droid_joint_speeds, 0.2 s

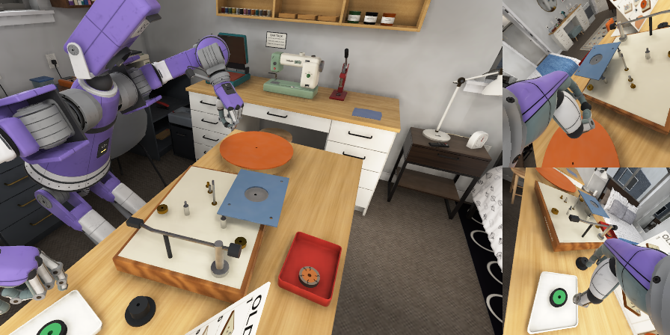R joints 138 106 -87 93 117 -87 -53, 350 -511 1000, 1 0 -100, 73 69 1, 43, tips 15 7 124, 15 86 126, 6 44 74, -10 40 66. L joints 146 50 -93 119 89 -65 38, 486 79 1052, 1 0 -100, -82 58 -1, 4, tips 19 -33 106, 18 -59 108, 6 -45 63, -10 -43 56. Torso joints 355. Base. Camera 741 -649 1423, -19 80 -56, 97 25 3

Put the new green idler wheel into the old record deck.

[0.18, 0.24, -0.76, 0.02, -0.02, 0.34, -0.52, 0.55, 0.000, 0.000, 0.000, 0.000, 0.000, 0.000, 0.000, 0.000, 0.000, 0.000, 0.000, 0.000, -0.04, 0.00, -0.02, 0.01, -0.04, 0.03, 0.01, 1.00, 0.000, 0.000, 0.000, 0.000, 0.000, 0.000, 0.000, 0.000, 0.000, 0.000, 0.000, 0.000, 0.016, 0.000, 0.000, 0.00]
